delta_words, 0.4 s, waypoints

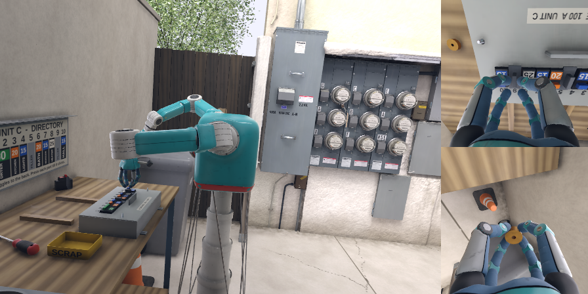R -458 339 1672, -44 89 11, -44 -32 84, 20, tips 0 -18 123, 16 0 123, 0 16 123, -18 0 122. L -368 409 1216, -2 100 4, 67 4 -74, 19, tips 0 15 122, 16 0 123, 0 -17 123, -17 0 123. Base. Camera 521, 1 17 99, 100 -9 0

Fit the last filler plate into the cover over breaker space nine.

R right 0 close 14t500522487i467502475m497466474r533502477 L left 1 up 2 open 1t500501500i501500500m500501500r500500500 B500500500
